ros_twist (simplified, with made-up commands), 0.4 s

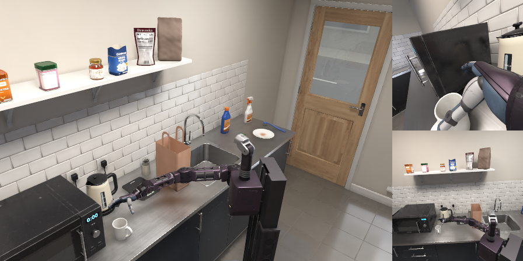R 743 82 148, 27 83 -49, 96 -21 17, 81, tips 12 -27 94, 18 105 94, 3 106 95, -11 106 92, -25 102 74. Camera 497 1430 1316, -10 -89 -45, -100 9 4

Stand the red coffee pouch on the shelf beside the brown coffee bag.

twist: {linear: {x: 0.007, y: 0.036, z: -0.102}, angular: {x: 0.00, y: 0.00, z: 0.00}}
gripper: {position: 0.081}
thumb: {thumb_x: 0.000, thumb_y: 0.000, thumb_z: 0.000}
index: {index_x: 0.000, index_y: 0.000, index_z: 0.000}
middle: {middle_x: 0.000, middle_y: 0.000, middle_z: 0.000}
ring: {ring_x: 0.000, ring_y: 0.000, ring_z: 0.000}
little: {little_x: 0.000, little_y: 0.000, little_z: 0.000}
